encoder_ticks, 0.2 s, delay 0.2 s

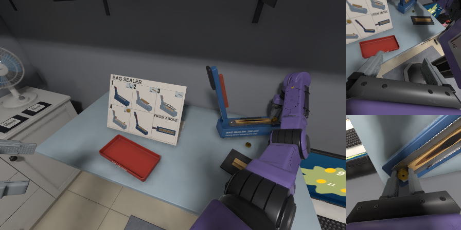R joints -18 72 -107 40 -14 134 126, 140 -851 937, 0 -1 -100, 93 37 -1, 26. L joints 116 48 82 98 129 83 -81, 449 46 1167, -22 -75 -62, -97 26 3, 94. Torso joints 722. Base. Camera 111 -61 1451, 54 -53 -65, -71 -71 0
1841,2865,832,2506,1888,3569,3482,26,3369,2592,2986,3167,3513,2993,1121,94,722,0,0,2048

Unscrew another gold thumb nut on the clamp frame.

1751,2877,841,2498,1989,3542,2864,16,3369,2593,2986,3168,3513,2993,1121,94,722,0,0,2048
